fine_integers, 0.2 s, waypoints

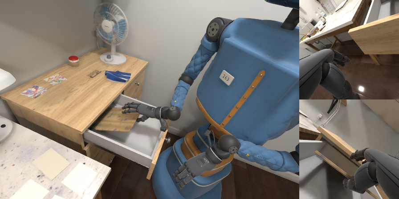R 461 -215 759, 41 -35 -84, 64 -55 54, 68, tips 16 36 123, 30 114 119, 6 127 121, -20 124 114. L 337 133 739, 0 0 -100, -100 0 0, 96, tips 17 13 122, 29 -106 123, 6 -107 125, -18 -107 121. Camera 702 289 1366, -41 -66 -63, -90 41 16
46149,-21542,75905,23684,10899,3158,6834,1632,3600,12281,2999,11439,11898,560,12729,12076,-1970,12422,11383,33671,13292,73889,22214,-22207,-33,9600,1686,1262,12197,2906,-10596,12350,560,-10688,12460,-1799,-10703,12099

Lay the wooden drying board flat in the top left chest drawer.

45309,-20629,73266,24798,11263,2537,7682,1621,3746,12240,3098,12235,11392,560,14127,11166,-2071,13727,10428,33679,13275,73890,22219,-22211,-20,9600,1685,1261,12197,2905,-10595,12350,560,-10686,12460,-1800,-10704,12098
